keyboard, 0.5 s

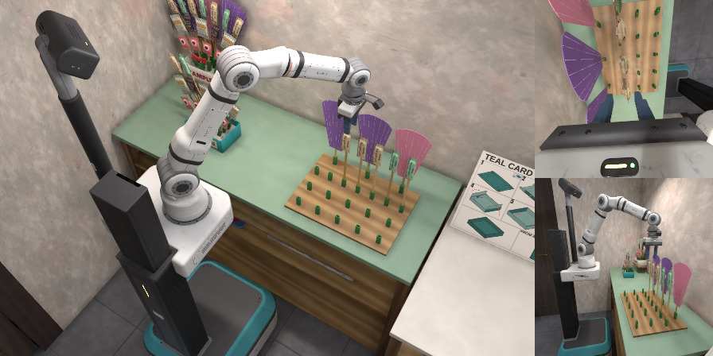R 206 1220 1185, 0 100 0, -55 0 -84, 38. Base. Camera 1566, -4 78 63, 100 5 0

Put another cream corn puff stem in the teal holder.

> f25
